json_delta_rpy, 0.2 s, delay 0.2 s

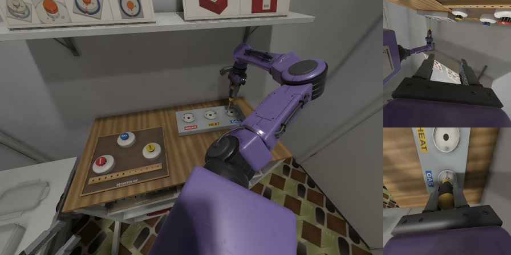R 172 -759 210, 0 0 -100, 73 -68 0, 30. L 396 80 194, 0 -100 -6, 100 0 -1, 60. Base. Head -62 49. Camera 86 -70 646, 30 -58 -76, -89 -46 0

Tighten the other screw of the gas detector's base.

{"right": {"position": {"x": -1.0, "y": 0.3, "z": 0.4}, "rotation": {"roll": 0.0, "pitch": -0.1, "yaw": 19.9}, "grip": 0.22}}
